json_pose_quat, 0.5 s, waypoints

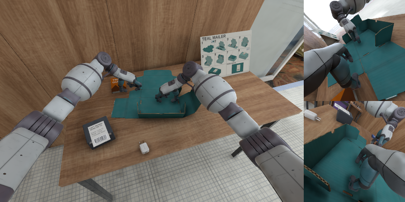R 775 -65 811, 2 3 -100, -6 100 3, 35, tips 23 20 140, 23 97 143, 9 54 93. L 834 162 835, 1 -11 -99, -8 99 -11, 29, tips 24 -24 134, 24 -93 135, 8 -54 93. Base. Head 2 48. Camera 187 2 1450, 68 3 -74, 4 -100 0
{"right": {"position": [0.775, -0.065, 0.811], "rotation": [0.012, -0.030, 0.999, 0.016], "gripper": 0.035, "thumb": [0.023, 0.020, 0.140], "index": [0.023, 0.097, 0.143], "middle": [0.009, 0.054, 0.093]}, "left": {"position": [0.834, 0.162, 0.835], "rotation": [0.005, -0.038, 0.998, -0.056], "gripper": 0.029, "thumb": [0.024, -0.024, 0.134], "index": [0.024, -0.093, 0.135], "middle": [0.008, -0.054, 0.093]}, "base": [0.000, 0.000, 0.000], "head": [0.041, 0.831]}

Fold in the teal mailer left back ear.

{"right": {"position": [0.773, -0.063, 0.792], "rotation": [0.008, -0.028, 1.000, 0.003], "gripper": 0.044, "thumb": [0.025, 0.019, 0.140], "index": [0.021, 0.114, 0.146], "middle": [0.009, 0.054, 0.092]}, "left": {"position": [0.839, 0.160, 0.797], "rotation": [0.005, -0.024, 0.998, -0.053], "gripper": 0.030}}
